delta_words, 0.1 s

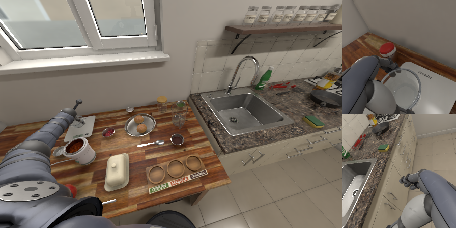R 576 365 66, -27 58 77, 96 18 20, 96, tips 15 -12 123, 21 106 124, 4 106 125, -13 107 122, -28 104 102. L -670 606 552, -4 94 34, 97 12 -21, 79, tips 15 1 124, 24 -94 125, 6 -93 125, -10 -43 56, -22 -42 51. Base. Head 16 44. Camera 678, 0 69 72, 100 0 0

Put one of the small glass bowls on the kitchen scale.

R right 0 L down 14 tipaway 0 close 15t501481501i498513501m500508499r500500500l500500500 B500500500
